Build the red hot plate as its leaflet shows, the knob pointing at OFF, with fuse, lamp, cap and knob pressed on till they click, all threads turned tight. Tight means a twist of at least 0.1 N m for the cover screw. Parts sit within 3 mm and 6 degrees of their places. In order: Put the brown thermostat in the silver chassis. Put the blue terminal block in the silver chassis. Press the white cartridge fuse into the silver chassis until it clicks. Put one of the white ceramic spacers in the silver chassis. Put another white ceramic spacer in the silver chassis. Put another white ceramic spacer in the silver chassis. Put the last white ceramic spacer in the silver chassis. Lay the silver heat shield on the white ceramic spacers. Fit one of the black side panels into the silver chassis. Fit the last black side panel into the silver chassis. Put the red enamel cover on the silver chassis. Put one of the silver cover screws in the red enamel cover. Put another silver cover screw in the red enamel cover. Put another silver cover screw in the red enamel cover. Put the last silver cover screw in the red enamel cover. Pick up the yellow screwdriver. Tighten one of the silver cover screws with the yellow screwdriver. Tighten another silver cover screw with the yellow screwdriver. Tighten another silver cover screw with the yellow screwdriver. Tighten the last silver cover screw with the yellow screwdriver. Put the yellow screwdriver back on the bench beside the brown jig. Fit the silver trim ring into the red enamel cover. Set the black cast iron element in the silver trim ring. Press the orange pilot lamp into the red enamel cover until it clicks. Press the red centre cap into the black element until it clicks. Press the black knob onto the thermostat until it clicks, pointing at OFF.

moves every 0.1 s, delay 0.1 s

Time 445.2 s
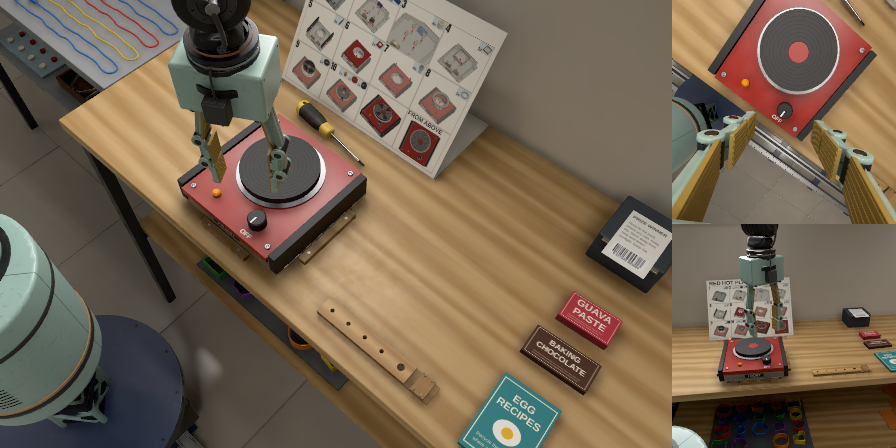C557 R467682398499600500598501479080e384516384

done
